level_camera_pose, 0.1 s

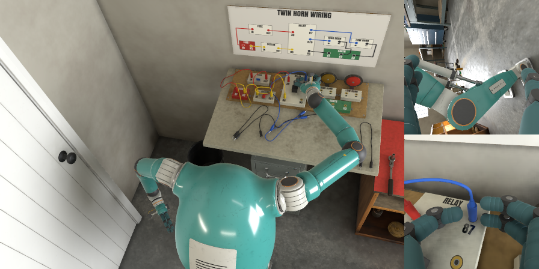R 284 1426 1270, -3 35 94, 100 0 3, 20, tips 0 -19 129, 12 18 131, -12 18 131. L -477 1885 702, 40 38 -83, -21 93 32, 126, tips 0 75 145, 12 -74 147, -12 -74 147. Base. Camera 2340, -13 82 56, 99 16 0
R571857567497535594600500503020t500500500i500500500m500500500 L381971426540538417479593532126t500500500i500500500m500500500 B500500500

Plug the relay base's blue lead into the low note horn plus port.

R571856567497535594600500503020t500500499
